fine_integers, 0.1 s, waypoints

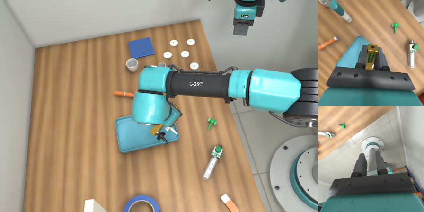R 555 -182 1028, 0 0 -100, -20 -98 0, 25. L 773 -6 860, -29 -45 -84, -68 72 -15, 22. Camera 755 466 1672, 6 -52 -85, -100 1 -8
55544,-18162,102777,31228,-3179,22,2485,77304,-605,86043,9250,-24828,4631,2170

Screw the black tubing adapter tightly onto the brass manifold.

55547,-18187,102762,31193,-3198,9,2485,80516,-2341,80278,5111,-30113,860,65
